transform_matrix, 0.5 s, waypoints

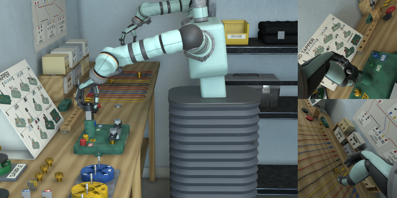R 403 -442 218, 0 0 -100, 94 35 0, 39, tips 13 14 104, 20 65 106, 5 65 106. L 459 499 137, 1 0 -100, -94 35 -1, 35, tips 14 -14 104, 20 -61 105, 6 -61 105. Base. Camera 129 2209 617, 6 -96 -26, -100 -6 -1
right matrix: -0.346 0.938 -0.003 0.403 0.938 0.346 0.002 -0.442 0.004 -0.002 -1.000 0.218; gripper: 0.039; thumb: 0.013 0.014 0.104; index: 0.020 0.065 0.106; middle: 0.005 0.065 0.106
left matrix: -0.350 -0.937 0.008 0.459 -0.937 0.350 0.002 0.499 -0.004 -0.007 -1.000 0.137; gripper: 0.035; thumb: 0.014 -0.014 0.104; index: 0.020 -0.061 0.105; middle: 0.006 -0.061 0.105
base: 0.000 0.000 0.000

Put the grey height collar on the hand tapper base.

right matrix: -0.346 0.938 -0.003 0.403 0.938 0.346 0.003 -0.442 0.004 -0.002 -1.000 0.218
left matrix: -0.350 -0.937 0.008 0.458 -0.937 0.350 0.002 0.499 -0.004 -0.007 -1.000 0.119; gripper: 0.020; thumb: 0.014 -0.032 0.102; index: 0.019 -0.053 0.104; middle: 0.005 -0.053 0.103
